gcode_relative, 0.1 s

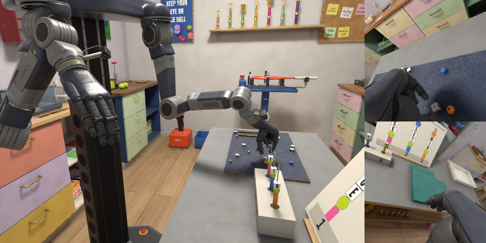R 355 -240 250, 0 0 -100, 100 0 0, 96, tips 15 -12 123, 21 106 124, 4 106 125, -13 107 122, -28 104 102. L 515 346 50, 0 0 -100, -55 -84 0, 13, tips 15 -27 125, 15 -67 126, 7 -44 74, -10 -40 66, -21 -39 59. Base. Camera 826 -493 412, -64 72 -28, 75 66 -2

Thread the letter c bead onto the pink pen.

T2 G91 G1 X-0.4 Y0.7 Z-1.0 A0.2 B0.0 C0.1 S13.2
